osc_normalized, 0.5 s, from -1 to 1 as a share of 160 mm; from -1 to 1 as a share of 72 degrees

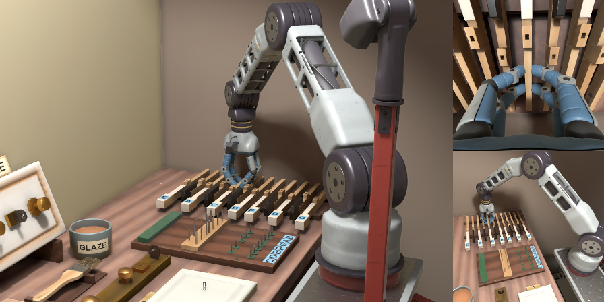R 740 -480 36, 0 0 -100, 100 1 0, 5, tips 18 -11 146, 18 11 146, -18 11 146, -18 -11 146. Camera 11 1376 708, 37 -89 -28, -92 -39 1

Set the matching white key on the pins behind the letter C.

[0.000, 0.005, 0.136, 0.000, 0.000, 0.003, 1.00, 0.000, 0.000, 0.000, 0.000, 0.000, 0.000, 0.000, 0.000, 0.000, 0.000, 0.000, 0.000]
